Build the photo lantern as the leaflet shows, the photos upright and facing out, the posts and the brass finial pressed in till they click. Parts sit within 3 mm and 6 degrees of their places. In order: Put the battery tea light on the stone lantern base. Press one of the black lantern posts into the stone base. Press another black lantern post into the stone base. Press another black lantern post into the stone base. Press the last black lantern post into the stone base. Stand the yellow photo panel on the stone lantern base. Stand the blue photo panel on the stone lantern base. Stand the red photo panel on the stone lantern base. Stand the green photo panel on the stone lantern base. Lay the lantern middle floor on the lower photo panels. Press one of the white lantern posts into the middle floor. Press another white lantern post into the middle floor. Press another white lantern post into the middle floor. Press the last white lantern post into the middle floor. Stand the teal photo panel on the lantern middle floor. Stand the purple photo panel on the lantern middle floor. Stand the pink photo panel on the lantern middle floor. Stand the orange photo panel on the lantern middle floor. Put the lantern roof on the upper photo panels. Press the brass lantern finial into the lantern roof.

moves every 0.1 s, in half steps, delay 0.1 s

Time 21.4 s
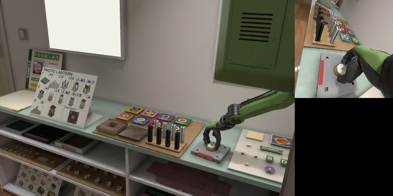C521 R579658524498600500457499590050t515514624i524579626m506580625r490540566e638564467

R500474500
R498488498
hold
hold
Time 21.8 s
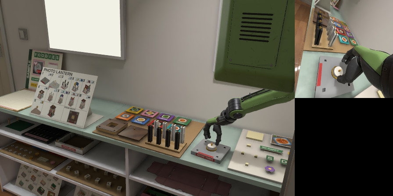C521 R579653524498600500457499590050t515514624i524579626m506580625r490540566e640561469

hold
R500500500t500499500i500501500m500499500
Rt500494501i498508501m499489495
Rt500485501i495517501m499474480
Rt500478499i493519499m500468462
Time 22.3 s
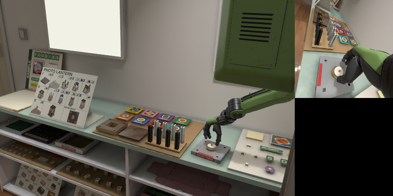C521 R579653524498600500457499590055t515508625i522588627m505566618r490540566e640561469

Rt500480498i494517497m501477458
Ri496510497m501490471
Rm501499488
Rm500500495
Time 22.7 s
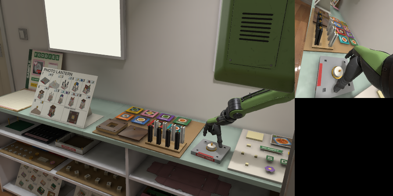C521 R579653524498600500457499590071t515488623i516605624m506544576r490540566e640561469

hold
R502490502502496498500t500512502i500486502
R504468506504488492500t500517502i500482502
R506444512508478486500t500515501i500484501
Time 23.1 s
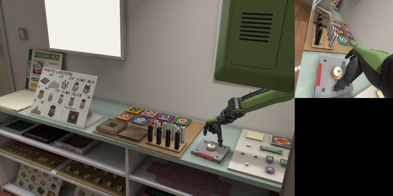C521 R579650525501600501454499589056t515498625i515593625m506544574r490540566e641558471

R506424516511468480500t500510500i500488500
R504424514511466478500t500510500i500488500
R502440510509472480500t500513500i500488500
R502462506506482486500i500488500
